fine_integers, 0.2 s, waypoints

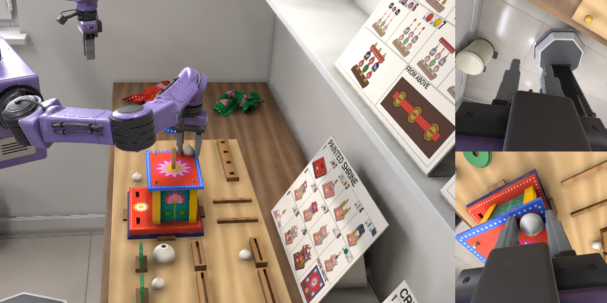R 503 -278 185, 0 0 -100, 77 -64 0, 40. L 432 287 299, 0 0 -100, -17 -99 0, 32. Base. Camera -248 -1518 1012, 51 71 -50, 83 -55 6
50268,-27811,18462,28432,13280,37,4044,43204,28690,29935,-31288,2707,-42,3198,0,0,0

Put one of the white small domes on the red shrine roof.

50266,-27807,18467,28437,13276,36,3941,43194,28727,29910,-31289,2707,-43,3198,-2,1,1
